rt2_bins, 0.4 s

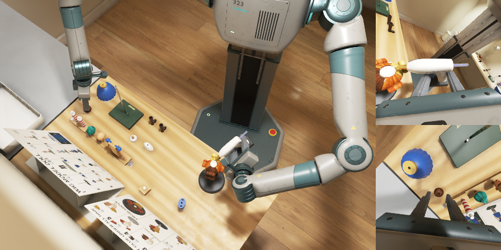R 334 -662 59, 9 -19 -98, 90 44 0, 50. L 380 49 189, -83 -25 -50, -56 43 70, 47. Base. Camera 978 92 1423, -44 -18 -88, -32 95 -3

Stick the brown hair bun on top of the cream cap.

0 132 123 101 128 128 128 155 128 128 122 124 129 136 170 128 128 128
